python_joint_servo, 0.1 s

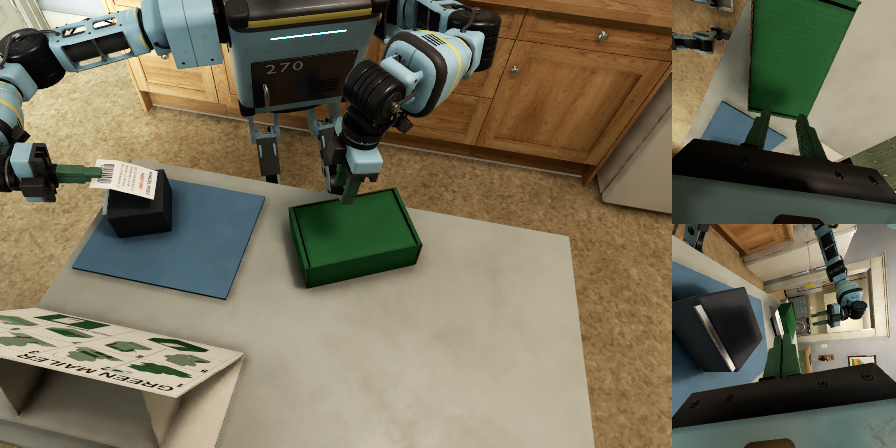R joints 12 84 11 79 162 -98 -5, 388 -472 1057, 5 97 -22, 1 22 98, 0. L joints 130 7 -88 67 106 -90 -28, 557 -27 1088, 2 -17 -98, 100 0 2, 36. Torso joints 421. Base. Camera 1065 -202 1714, -56 18 -81, 26 97 3
right.servo_j([0.212, 1.472, 0.194, 1.387, 2.826, -1.703, -0.086])
right.gripper.move(0.000)
left.servo_j([2.266, 0.115, -1.539, 1.166, 1.850, -1.563, -0.497])
left.gripper.move(0.036)
torso.move(0.421)
base.move(0.000, 0.000, 0.000)

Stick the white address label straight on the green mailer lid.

right.servo_j([0.174, 1.339, 0.373, 1.548, 2.700, -1.561, 0.092])
left.servo_j([2.264, 0.116, -1.539, 1.166, 1.850, -1.562, -0.498])
